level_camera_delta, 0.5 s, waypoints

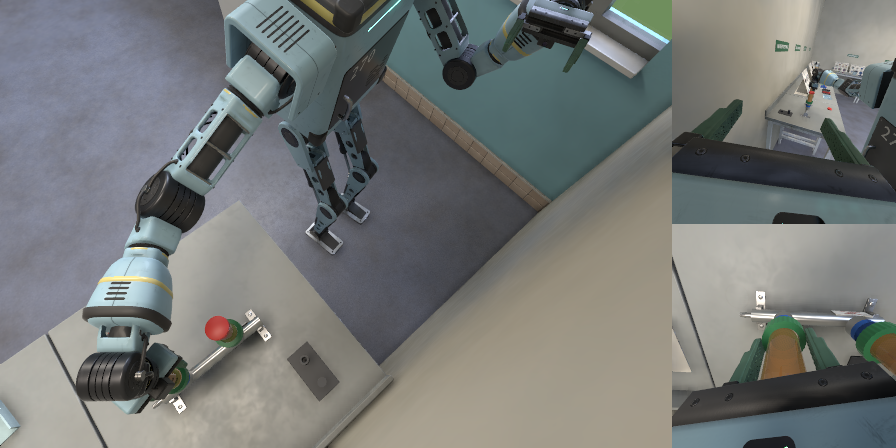R -330 804 4, 0 100 -1, 54 1 84, 57. L 405 509 590, -55 7 -84, -83 9 55, 110. Base. Camera 941, 1 92 40, 100 -1 0

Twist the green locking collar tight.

R500525501501500500490 L501503501500500500500 B500500500
